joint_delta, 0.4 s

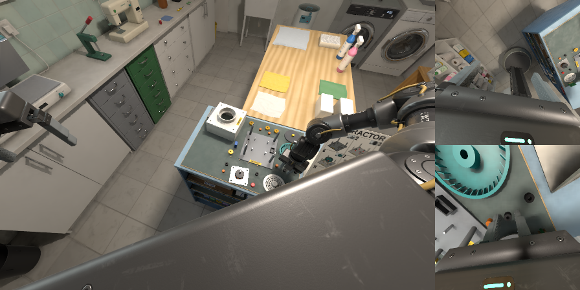R joints 66 69 -120 115 -43 -27 8, 289 -442 26, 0 0 -100, -88 -47 0, 30. L joints -47 137 72 128 -81 32 172, 411 280 453, 0 0 -100, 0 -100 0, 110. Torso joints 942. Base. Head -20 58. Camera 115 -23 743, 50 -18 -85, -34 -94 0

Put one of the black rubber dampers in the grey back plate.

R500499500500499500501470 B500500500 E501500
